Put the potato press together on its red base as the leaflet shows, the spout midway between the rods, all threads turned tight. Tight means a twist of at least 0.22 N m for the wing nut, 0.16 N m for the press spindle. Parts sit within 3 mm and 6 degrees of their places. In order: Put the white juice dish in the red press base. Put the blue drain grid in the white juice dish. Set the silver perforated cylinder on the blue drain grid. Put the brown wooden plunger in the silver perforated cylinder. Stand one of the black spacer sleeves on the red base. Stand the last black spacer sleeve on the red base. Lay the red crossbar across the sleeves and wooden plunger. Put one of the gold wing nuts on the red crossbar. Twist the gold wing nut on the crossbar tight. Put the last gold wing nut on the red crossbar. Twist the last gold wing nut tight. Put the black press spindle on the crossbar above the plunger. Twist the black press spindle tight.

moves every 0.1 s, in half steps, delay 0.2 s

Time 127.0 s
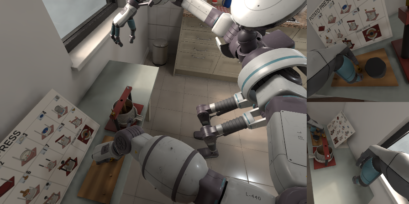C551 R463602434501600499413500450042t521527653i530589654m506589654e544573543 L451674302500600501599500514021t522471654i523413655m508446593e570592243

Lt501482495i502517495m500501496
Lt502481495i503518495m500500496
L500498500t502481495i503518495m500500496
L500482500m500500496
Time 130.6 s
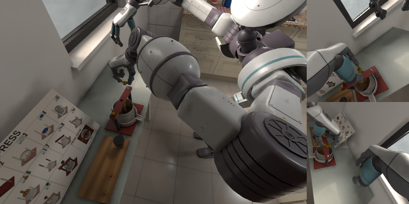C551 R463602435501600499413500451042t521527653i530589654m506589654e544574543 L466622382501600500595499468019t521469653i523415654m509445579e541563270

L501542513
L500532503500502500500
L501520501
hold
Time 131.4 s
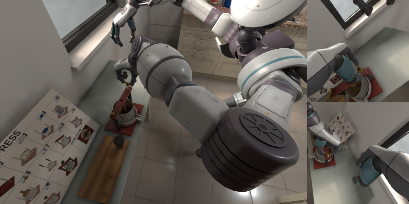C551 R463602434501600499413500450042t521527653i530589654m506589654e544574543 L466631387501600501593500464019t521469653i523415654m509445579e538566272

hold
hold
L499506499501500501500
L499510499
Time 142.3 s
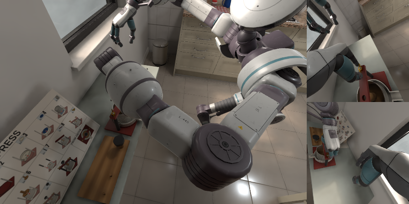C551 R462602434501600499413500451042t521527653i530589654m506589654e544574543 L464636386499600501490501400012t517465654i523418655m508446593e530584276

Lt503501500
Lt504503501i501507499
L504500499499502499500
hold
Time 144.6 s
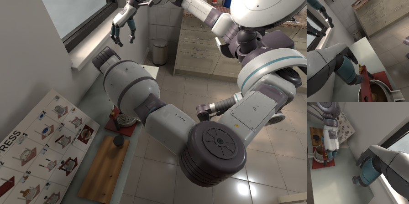C551 R462602434501600499413500450042t521527653i530589654m506589654e544574543 L467636386500600500495500400031t522478653i522407654m508446593e532582273

L503500500500432500500
L501498501501430501500e531452483
L501498501500432503500
L500498500500448503500e516466496
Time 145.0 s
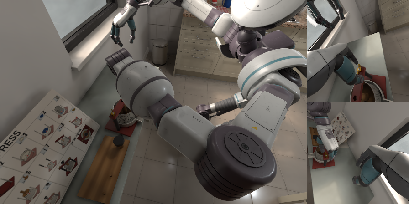C551 R463602434501600499413500450042t521527653i530589654m506589654e544574543 L468636386501600500537500407031t522478653i522407654m508446593e539574268

L500496500501474501500
hold
L499502499
Lt500497500i500502500
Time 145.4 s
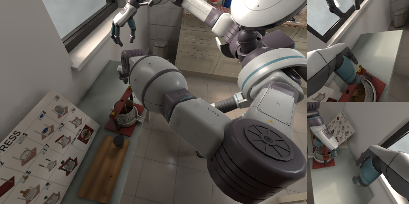C551 R463602434501600499413500451042t521527653i530589654m506589654e544574543 L468636386500600501563501422031t522478653i522407654m508446593e541569267

Lt500493500i501506500
Lt500490500i501509501
Lt499489500i501511501
Lt500499500i500501500
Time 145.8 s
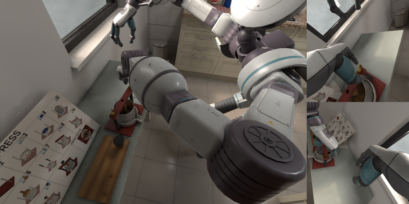C551 R463602434501600499413500450042t521527653i530589654m506589654e544574543 L468636386500600501562501422025t522474653i522410654m508446593e541569267

Lt500491498i501509498m500500498
Lt500500499i500504500m500500499
Lt500497500
Lt500499501m500500501
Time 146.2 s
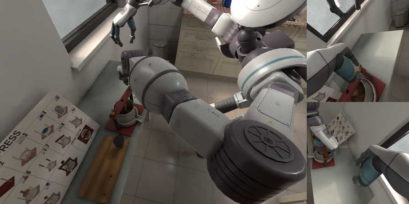C551 R463602434501600499413500450042t521527653i530589654m506589654e544574543 L468636386500600501562501422012t521465653i523419654m508446592e541569267

Lt501492498i502509497m500500499
Lt500501500i500501499m500500501
Lt499500500i500501500
L500500500500514500500t499503501i499495501
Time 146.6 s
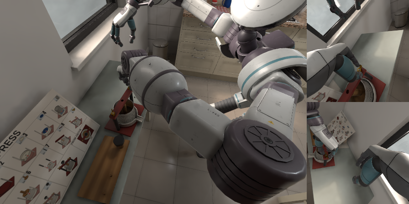C551 R463602434501600499413500450042t521527653i530589654m506589654e544574543 L468636386500600501562501422005t522461652i524425654m509446592e541569268

L500500500500540500500t500500501e489536500
L497502500500560500500
L496504499499570499500e472556511
L494500500500570500500
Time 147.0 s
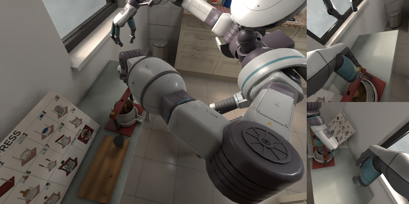C551 R463602434501600499413500451042t521527653i530589654m506589654e544574543 L468636386500600501547501412009t521463653i523422654m509446593e539575268

L496500501501562499500
L499500501500550497500t495499499i500501500
L499502501499538499500t492498499i500503500
L499502501499526499500t490498499
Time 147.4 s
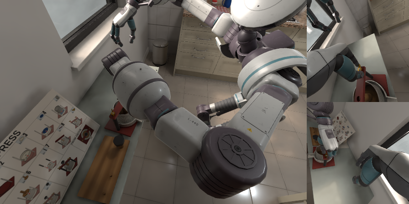C551 R463602434501600499413500450042t521527653i530589654m506589654e544574543 L467636386499600501503501400011t528464654i523419655m509446593e533582272

L501500501499514499500t491497499
Lt493493498i501507498m500500498
L500502500500504500500t494490497i502510497m500501496
Lt493491498i501509498
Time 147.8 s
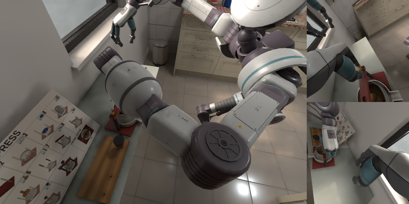C551 R463602434501600499413500450042t521527653i530589654m506589654e544574543 L467636386500600501488501401012t529464654i523419655m509446593e531583274

Lt493490498i501509498m500500496
L501500501500498500500t493490498i501510498m500500497
L506500500500484500500t493494498i501507498m500500499
L507498499500472500500t492500499i500501499m500500503
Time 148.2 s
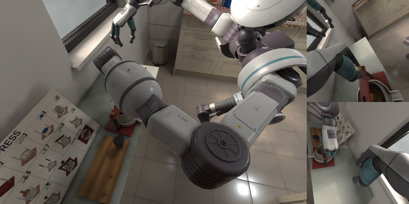C551 R463602434501600499413500450042t521527653i530589654m506589654e544574543 L467636386500600501488501401010t529463654i523420655m509446588e531583274

L507496499500466500500t493503500i500498500m500500503e523488477
L504488499500468500500t495504500i500498500m500500503
L501466499500482500500t496504500i500498500m500500503
L499448496t498504500i500498500
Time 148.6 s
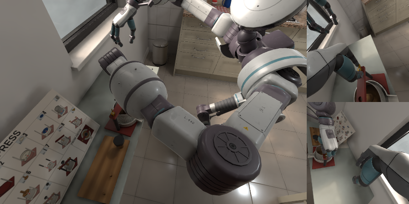C551 R462602434501600499413500451042t521527653i530589654m506589654e544574543 L468636386500600501510501400011t523464653i523418655m509446590e535580270

L497438483500496500500t499505500i499495500
L496446465500494500500t501507500i499492500
L493466434500494500500t501510500i499490500
L490490408500494500500t501511500i499489500e541518456
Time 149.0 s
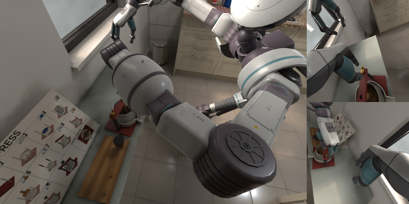C551 R463602435501600499413500451042t521527653i530589654m506589654e544574543 L468625384500600501516501401018t521469653i523415655m509446593e538575268

L487506391500494500500t500510500i499491500
L485512387500492500500
L485516387500492500500
L485514390500492500500e546524462
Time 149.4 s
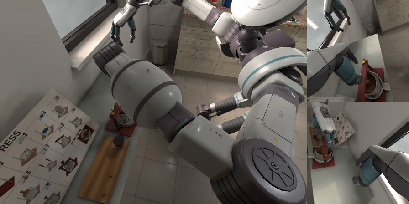C551 R463602434501600499413500450042t521527653i530589654m506589654e545573543 L466623364499600501521501402036t521481653i521403655m509446593e548579258

L487516388499492499500
L487516386499492499500
L485514390499494501500
L488526398497494500500
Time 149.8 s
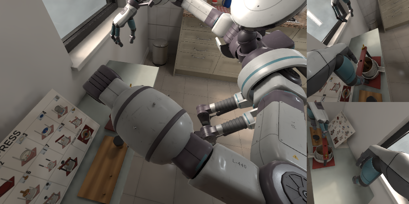C551 R463602434501600499413500451042t521527653i530589654m506589654e544574543 L463627340500600501527501404039t521483653i521401655m509446593e559583250

L491544421499494499500
L494564446499494499500e518528484
L496584473e513534490
L497592492
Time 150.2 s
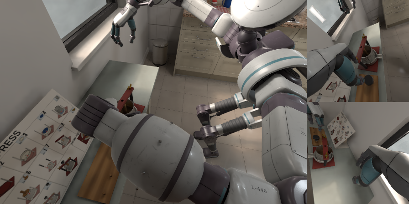C551 R463602434501600499413500450042t521527653i530589654m506589654e544574543 L461634321500600501531501405039t521483653i521401655m509446593e565588246

L500578500
L500552503
L501530501
L500518500500498500500
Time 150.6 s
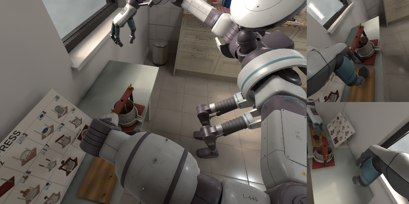C551 R462602434501600499413500451042t521527653i530589654m506589654e544574543 L460650319500600501532501405039t521483653i521401655m509446593e565592246

L500508500
hold
hold
hold
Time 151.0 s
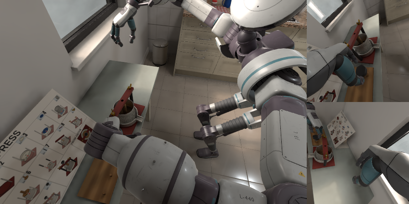C551 R463602434501600499413500450042t521527653i530589654m506589654e544574543 L460654319500600501533501405039t521483653i521401655m509446593e565593245

hold
L497516500501502501500
L496530501
L499532501
L499522501
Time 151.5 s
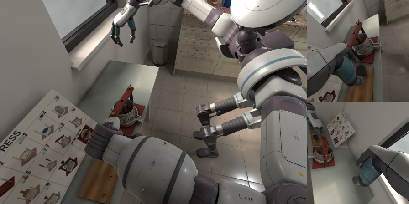C551 R463602434501600499413500451042t521527653i530589654m506589654e544574543 L460657319499600501532501405039t521483653i521401655m509446593e565594246

L500516500
L500510500
L500506500
hold
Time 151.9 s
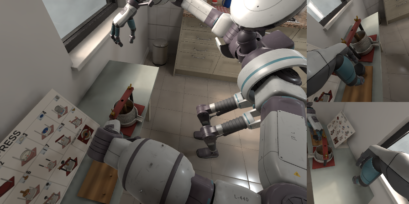C551 R463602434501600499413500450042t521527653i530589654m506589654e544574543 L460660319499600501532501405039t521483653i521401655m509446593e565595246

Lt500496500i500502500
Lt500493500i500505500
hold
Lt500495500i500505500
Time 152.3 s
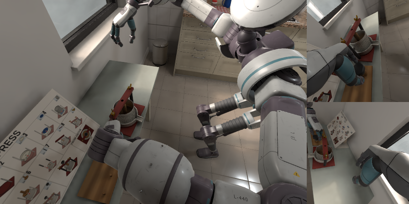C551 R463602434501600499413500450042t521527653i530589654m506589654e544574543 L460661319499600501532501405035t521480653i521403655m509446593e564595246

Lt500496500i501506500
Li501506500
Lt500501500i500501500
Lt501492499i501508499m500500498
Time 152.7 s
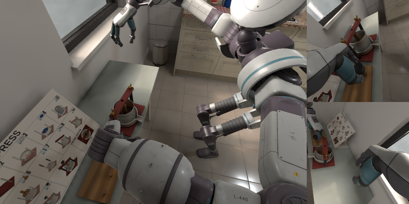C551 R463602434501600499413500450042t521527653i530589654m506589654e544574543 L460661319499600501532501405028t521476653i522408655m509446593e564595246

Lt502483497i502517497m500501496
Lt502476494i503523494
L500496500t502477495m500500496
L500482500t502475494i504524494m500500496
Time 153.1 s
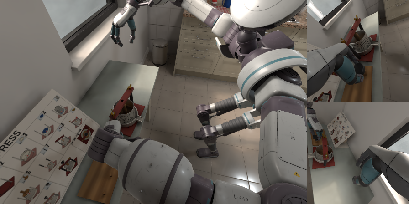C551 R463602434501600499413500450042t521527653i530589654m506589654e544574543 L460661319499600501532501405025t521474653i522410655m509447590e564595246

L500462500m500500496
L501444501m500500496
L501430501m500500496e503486500
L500422500e499486501
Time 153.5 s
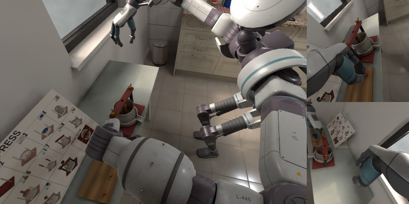C551 R463602434501600499413500450042t521527653i530589654m506589654e544574543 L460654319499600501532502405025t522474653i523411655m509447585e565592246

L499420499m500500496
L500436500
L500456500
L500480500m500498499
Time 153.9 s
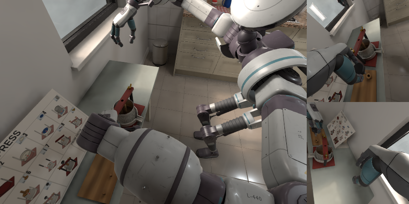C551 R463602434501600499413500450042t521527653i530589654m506589654e544574543 L460638319499600501532502405025t522474653i523411655m509446580e565589246

hold
hold
L500500500
L500496500
L500478500
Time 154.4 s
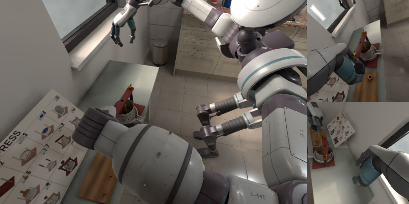C551 R463602434501600499413500450042t521527653i530589654m506589654e544574543 L460636319499600501532501405026t522474653i523411655m509445579e565588246

L500454500
L500428503500496500500
L501416510500492500500
L502422527500484500500e499478504
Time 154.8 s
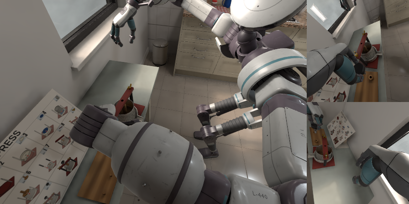C551 R462602434501600499413500450042t521527653i530589654m506589654e544574543 L460630319499600501532501405026t522474653i523411655m509445579e565585246

L502440549500478500500
L500462576500474500500
L500476596500474500500
L503486605501472501500
